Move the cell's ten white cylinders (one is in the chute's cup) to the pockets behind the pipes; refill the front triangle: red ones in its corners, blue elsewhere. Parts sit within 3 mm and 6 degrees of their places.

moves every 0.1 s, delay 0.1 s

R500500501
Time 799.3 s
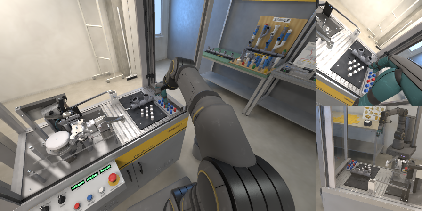C541 R503589365500600500457500590081t513490603i518589604m503590605e526551266

B503498502
B511492506
B521484511
B531477516
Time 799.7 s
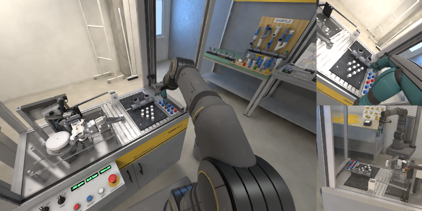C540 R503589366500600501457500590081t513490603i518589604m503590605e526551267

B539471520
B546466523
B550463526
B551463527
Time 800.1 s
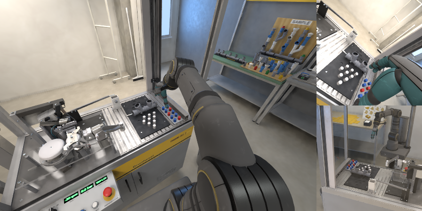C540 R503589366500600500457500590081t513490603i518589604m503590605e526551266

B550464526
B546466524
B541470521
B533476517
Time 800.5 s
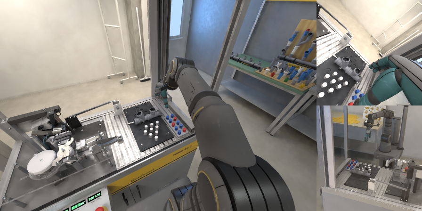C541 R503590365500600500457500590081t513490603i518589604m503590605e525551263

B523482512
B512490507
hold
hold
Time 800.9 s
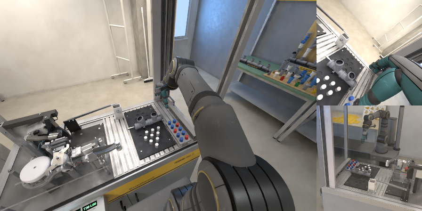C541 R503590365500600500457500590081t513490603i518589604m503590605e526551265

hold
hold
hold
hold
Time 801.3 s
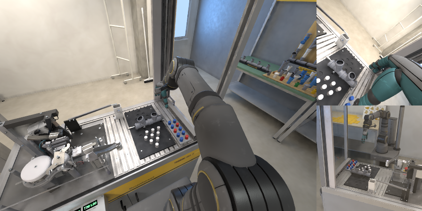C541 R503589365500600500457500590081t513490603i518589604m503590605e526551266

hold
R500505501e500505500
R500514501e500514500
R500522501e500522500
R500525501e500525500
R500522501e500524500
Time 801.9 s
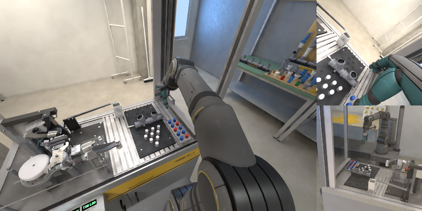C541 R503590365500600500457500590081t513490603i518589604m503590605e526552266

R500515501e500517500
hold
hold
hold
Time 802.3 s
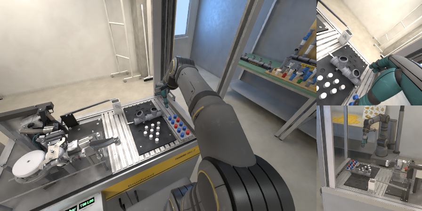C541 R503589365500600500457500590081t513490603i518589604m503590605e526551266

hold
hold
R501514502t500505501i500495501m500495500
R501529503t500510501i500490501m500489500
R501546505t500511501i500488501m500488500
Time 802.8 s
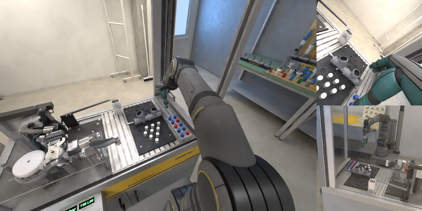C541 R503594366500600500457500590077t513495604i518583605m503584605e526551266

R502554507500501500500t500512500i500489500m500488500
R502554508500504500500t500511500i500489500m500488500
R503547509500509500500t500511500i500489500m500488500
R503538508500515500500t500512500i500489500m500488500
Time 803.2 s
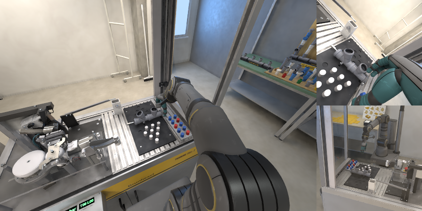C541 R504611368500600500460500592052t513507605i518571606m503571605e525550269

R502530508500519500500t500511500i500490500m500490500
R502525508500521500500t500508500i500494500m500495500
R502524509500522500500t500503500i500496500m500497500
R502523511501522500500t500502499i500496499
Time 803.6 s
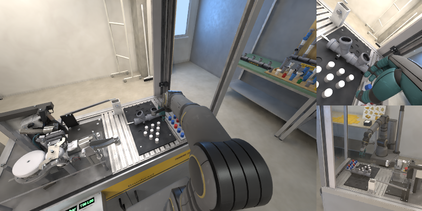C541 R505623371500600500483500599029t513518605i518560606m503560605e523550273

R502522513501522500500t501512497i500490498m500494499
R501521515500522500500t500501500i500501500m500499500
R501520517500522500500
R499518519500522500500i500505501
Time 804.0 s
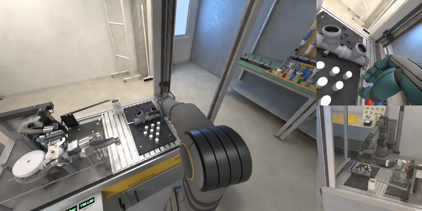C541 R505631376500600499511501599020t513524604i518555605m503557605e521551282

R498516519501522500500
R494516518501522500500
R491517516501521500500
R488519513500516500500
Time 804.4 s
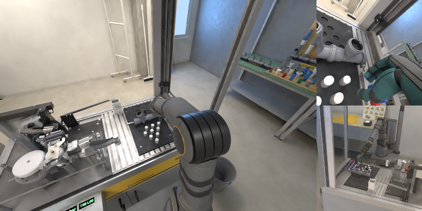C541 R503638383500600500542500591026t513520604i518559606m503558605e518553293

R488519509500510500500
R492513504
R496506502
hold
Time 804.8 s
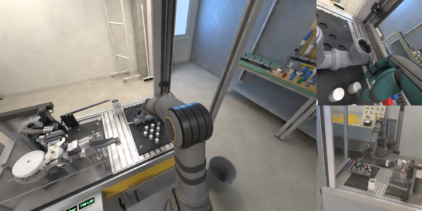C541 R500644385500600500550500587026t513520604i518559606m503558605e516556299

hold
hold
R501509500
R501519499
R500520499
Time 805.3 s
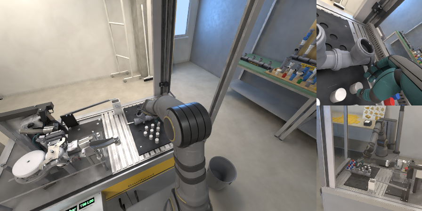C541 R500646385500600500550500587026t513520604i518559606m503558605e515556301

R500514500t500503500i500496500m500497500
R500508500t500505500i500494500m500495500
Rt500503500i500497500m500497500
R500502500t500505499i500497499m500499499
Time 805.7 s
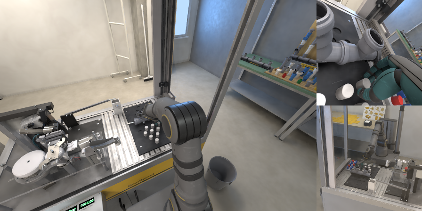C541 R500651385500600500549500587018t513524605i518554606m503555605e514557303

Rt501508498i500495498m500498499
hold
R501499501t501506499
R501493501
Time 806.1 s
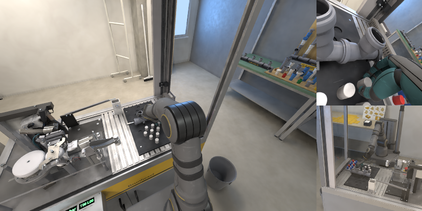C541 R500651385500600500549500587015t513526604i518554605m503553605e514557303

R500484501
R500470501500501500500
R498458501499501501500
R491449503498503501500
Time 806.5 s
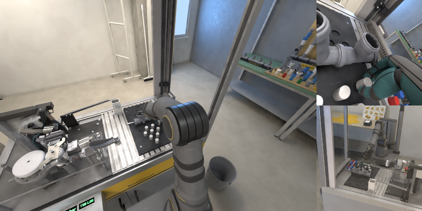C541 R500644385500600500550500587015t513526604i518554605m503553605e516555298

R482446506497503502500
R469450511497504502500
R460458514497504502500
R450469517497504502500
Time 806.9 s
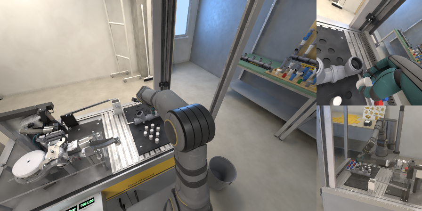C541 R492625388497600497554504584015t513526604i518554605m503553605e514556299

R446480519497504502500
R444496520497504502500
R446511519497504502500
R457530515498504502500
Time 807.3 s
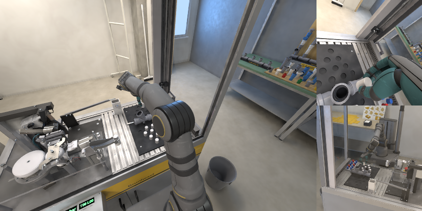C541 R469620395494599492558510580015t513526604i518554605m503553605e504566312

R470545511498503502500
R484555506498503503500
R493558503498504503500
R499550501e498513511
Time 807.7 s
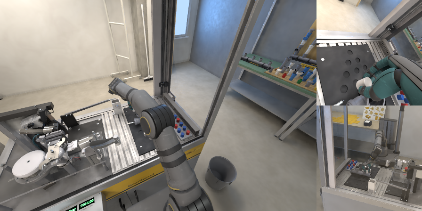C541 R461636397492599489561514578015t513526604i518554605m503553605e498575319

R501537500499502501500
R501520500499501501500
hold
hold
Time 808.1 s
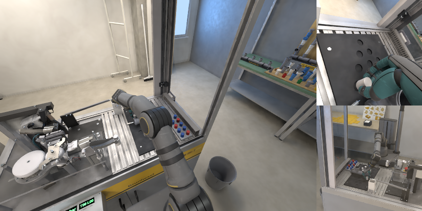C541 R461648398490599488563516576015t513526604i518554605m503553605e498578321

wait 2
R501500500
R501501500
R501503500499500500500
R501504499498500501500
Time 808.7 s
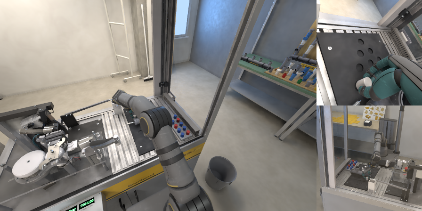C541 R461649397490599487563516576015t513526604i518554605m503553605e498578322

R501503499
R501502501
R502501502
R502501502
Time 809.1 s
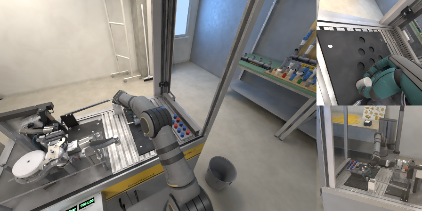C541 R461650398489598486563518576015t513526604i518554605m503553605e498579322

R502501502
R500502500503500497500
R499502498508500493500
R498502497510500491500t500503499i500498500
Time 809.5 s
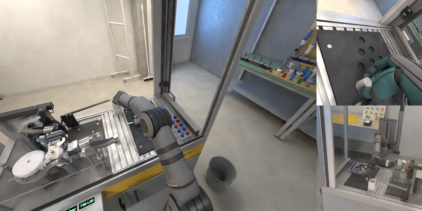C541 R461651398493599490564512576015t513526604i518553605m503553604e496579321

R498501497509500493500t500501500i500501500
R499501498505500496500t500499500i500501500m500501500
Rt500498500i500502500m500502500
Rt500498500i500502500m500503500
